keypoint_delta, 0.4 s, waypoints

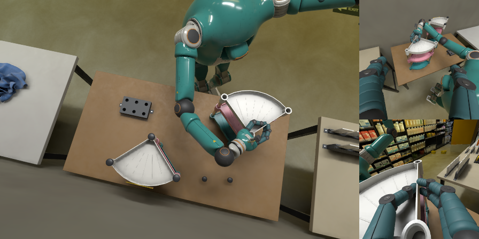R 347 834 156, 80 26 54, 53 12 -84, 0, tips 0 -10 145, 12 3 144, -12 6 147. L 527 571 492, -48 58 -66, -81 0 59, 126, tips 0 75 145, 12 -74 147, -12 -74 147. Base. Camera 1208, -1 98 22, 100 1 0

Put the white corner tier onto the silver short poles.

R492486495496499504502501495t500495500i500505500m500505500 L500500500 B500500500
